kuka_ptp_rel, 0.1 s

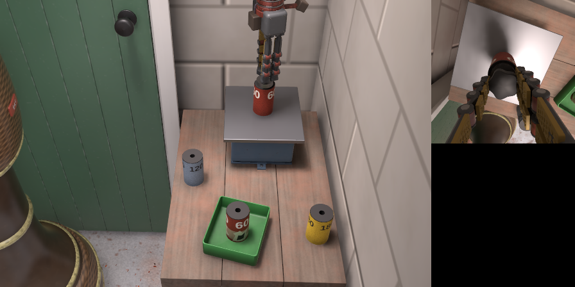R joints -2 62 14 44 0 59 168, 843 33 263, 0 0 -100, 24 -97 0, 38. Torso joints 388. Camera 641 -971 976, 5 72 -69, 100 -8 -1

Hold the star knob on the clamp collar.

GRIP(52.3)
